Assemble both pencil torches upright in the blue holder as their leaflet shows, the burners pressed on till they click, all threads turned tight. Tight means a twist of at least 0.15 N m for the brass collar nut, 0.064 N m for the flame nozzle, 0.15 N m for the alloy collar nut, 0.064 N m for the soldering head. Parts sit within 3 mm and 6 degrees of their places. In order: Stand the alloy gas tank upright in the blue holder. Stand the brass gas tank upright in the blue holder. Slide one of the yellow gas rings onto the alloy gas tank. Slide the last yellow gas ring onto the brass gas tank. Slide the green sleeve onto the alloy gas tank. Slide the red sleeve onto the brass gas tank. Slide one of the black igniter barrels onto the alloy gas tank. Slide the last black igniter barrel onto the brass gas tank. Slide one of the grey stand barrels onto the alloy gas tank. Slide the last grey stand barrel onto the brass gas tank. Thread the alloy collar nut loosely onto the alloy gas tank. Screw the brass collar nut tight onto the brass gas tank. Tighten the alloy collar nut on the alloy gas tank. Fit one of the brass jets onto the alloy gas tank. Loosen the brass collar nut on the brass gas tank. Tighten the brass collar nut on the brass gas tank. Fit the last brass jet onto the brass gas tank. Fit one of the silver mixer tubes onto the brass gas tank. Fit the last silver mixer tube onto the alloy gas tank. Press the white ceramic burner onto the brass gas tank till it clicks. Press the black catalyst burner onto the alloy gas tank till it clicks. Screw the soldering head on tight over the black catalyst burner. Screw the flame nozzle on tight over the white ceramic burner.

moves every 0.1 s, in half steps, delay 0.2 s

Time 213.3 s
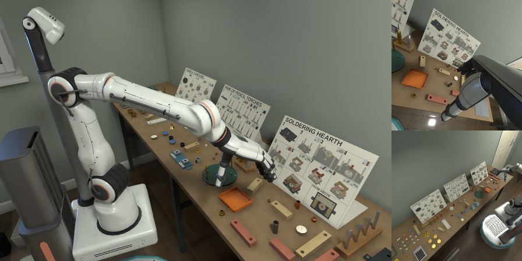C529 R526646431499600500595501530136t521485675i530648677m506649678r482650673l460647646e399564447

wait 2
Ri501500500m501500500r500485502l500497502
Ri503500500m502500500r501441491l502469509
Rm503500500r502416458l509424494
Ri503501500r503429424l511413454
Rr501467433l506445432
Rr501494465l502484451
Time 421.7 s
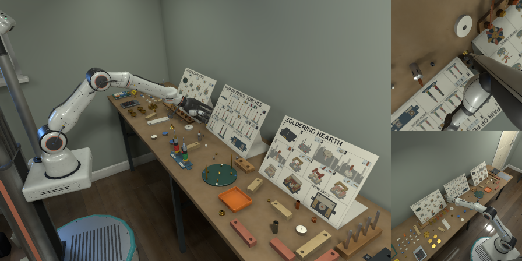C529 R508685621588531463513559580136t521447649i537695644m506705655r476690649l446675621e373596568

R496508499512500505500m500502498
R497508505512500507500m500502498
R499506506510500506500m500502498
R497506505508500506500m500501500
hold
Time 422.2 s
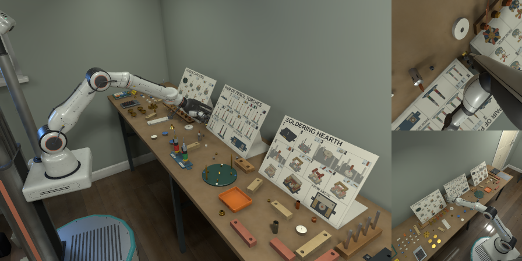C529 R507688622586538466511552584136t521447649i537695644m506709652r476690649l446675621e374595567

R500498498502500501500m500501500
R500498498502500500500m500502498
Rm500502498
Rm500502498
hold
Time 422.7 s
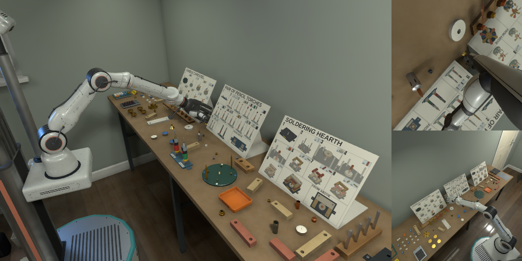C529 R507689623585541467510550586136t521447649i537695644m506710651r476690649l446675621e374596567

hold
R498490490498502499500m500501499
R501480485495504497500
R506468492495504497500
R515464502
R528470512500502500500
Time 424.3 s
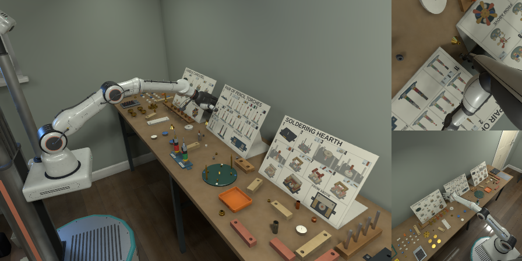C529 R525682633584539462513553584136t521447649i537695644m506713649r476690649l446675621e384617575

hold
hold
hold
hold
hold
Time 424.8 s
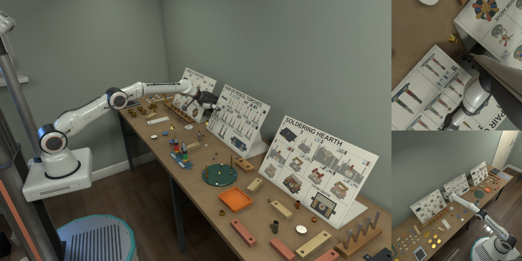C529 R528683636585538463513552584136t521447649i537695644m506713649r476690649l446675621e387624577

hold
R495502497
R495508497
R495508497
R497506497
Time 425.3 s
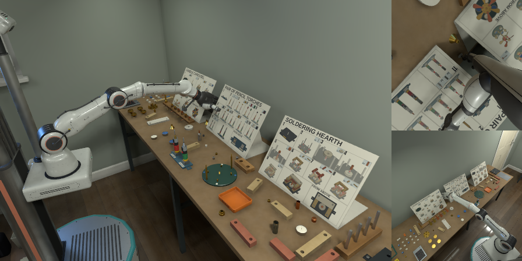C529 R528684636585538463513552584136t521447649i537695644m506713649r476690649l446675621e387624577

R498504499
R500504498
hold
Ri501500501
Ri501499502
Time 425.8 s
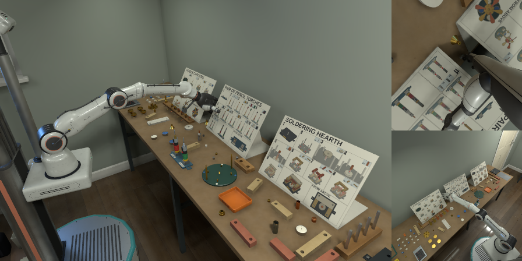C529 R528686636585539463513552584136t521447649i536695644m506713649r476690649l446675621e387624577

Ri502500501
Ri503502498
Ri503503497
hold
Ri502503497
Ri502503497
hold
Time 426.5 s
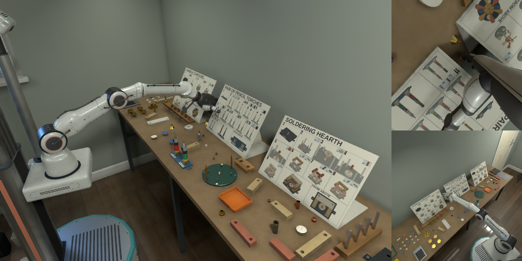C529 R528686636585539463513552585136t521447649i537696644m506713649r476690649l446675621e387624576

Ri502503497
hold
R495500495
R491500488
R485498481i503501499
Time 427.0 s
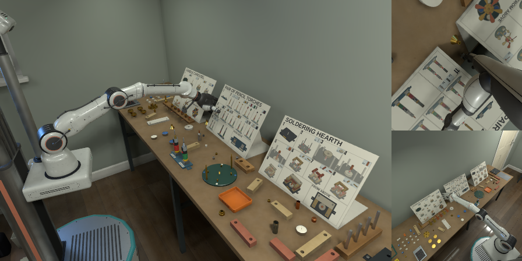C529 R528686636584539463513551585136t521447649i537699642m506713649r476690649l446675621e387623576

R484498477i503500501
R484498477i503499502
R484500477
R482500478i503501499
R482500478i503503497
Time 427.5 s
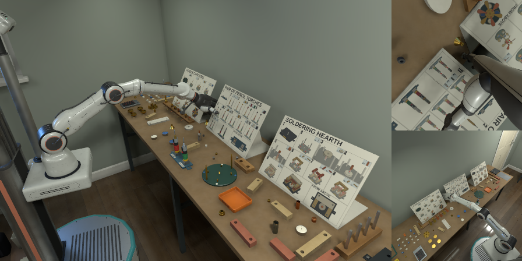C529 R524686631585539464513551585136t521447649i537699642m506713649r476690649l446675621e384614573

R482500478
R480500478i503503497
R478500479i503503497
R480500478i503503497
R483500481i503501498
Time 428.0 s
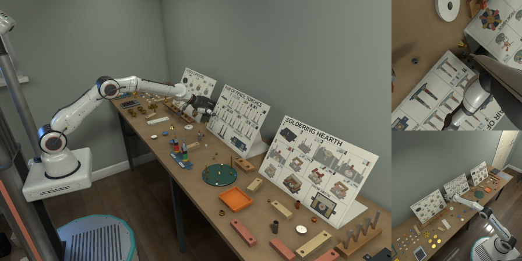C529 R520686627585539464513551585136t521447649i537702639m506713649r476690649l446675621e381607571

Ri503501499
Ri503501499
Ri503501499
hold
hold
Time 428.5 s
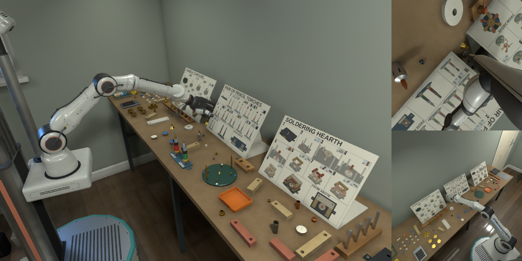C529 R517686624585539463513551585136t521447649i537705637m506713649r476690649l446675621e379603569

R498500499
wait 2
R498494499
R498488500
R496488509i503501499
R494490518
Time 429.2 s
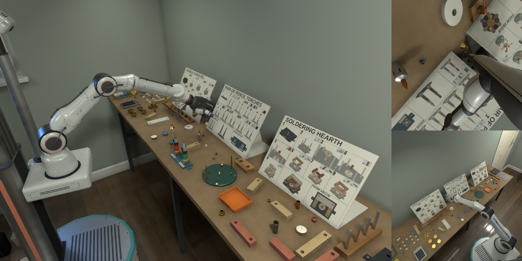C529 R517685624584539463513551585136t521447649i539705636m506713649r476690649l446675621e379603569

R491494523i499501498
R493496520i499501498
R495496512i499501498
Ri499501498
R500496498500500500500i500501498
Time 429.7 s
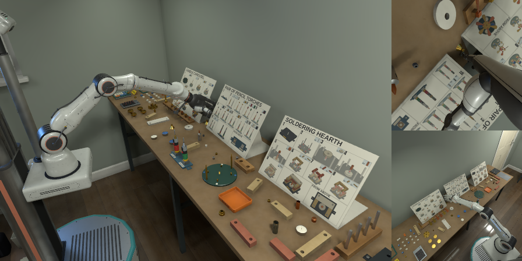C529 R515684629584538463513552584136t521447649i539703639m506713649r476690649l446675621e378604572

Ri500501498
Ri500501498
Ri500502498
Ri500502498
Ri500501499
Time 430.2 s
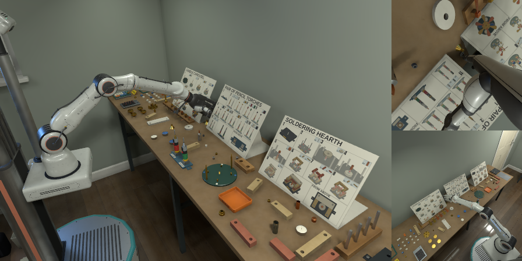C529 R516684629584538463513552584136t521447649i538699643m506713649r476690649l446675621e379604572

Ri500501499
Ri500501499
R497500497
R497504495505500503500i500501499
R498508492512500505500i500501499
R498506492509500504500
R499506494505500503500i500501499
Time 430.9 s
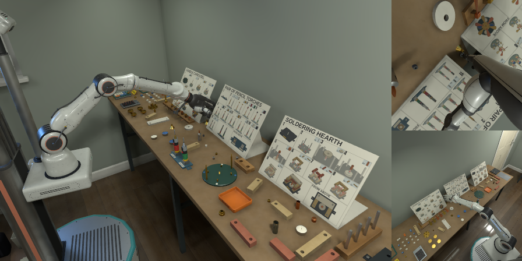C529 R515685629584541464512549586136t521447649i538703640m506713649r476690649l446675621e379604571

R499504496i500501499
R499504496
R501502494i500501499
R502498489
R502496485498500499500i502501499
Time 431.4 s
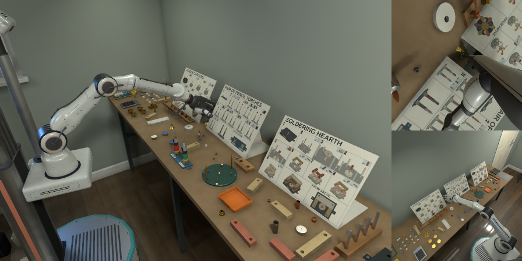C529 R515687628583543465512548587136t521447649i537704638m506713649r476690649l446675621e379604570

R503496487i502501499
R503496487498500499500i501501499
R503496487498500499500i501501499
R503494487495500497500i501501499
R503494487493500498500i501501499
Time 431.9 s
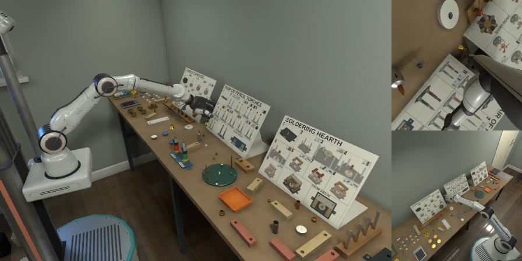C529 R516687626584542465512549587136t521447649i538705636m506713649r476690649l446675621e379603569

R501494487495500497500i501501499
R501494487495500497500i502501499
hold
R501496496i502501499
hold
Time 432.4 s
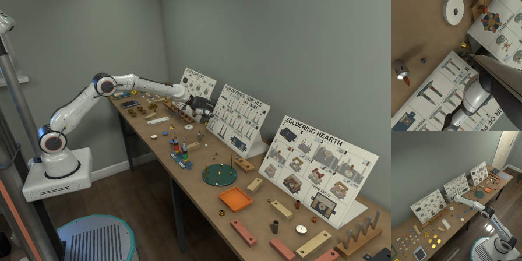C529 R517685623585539463513552585136t521447649i538707634m506713649r476690649l446675621e379602569

hold
Ri501501499
Ri500501498
hold
Ri499501498
Ri500501498
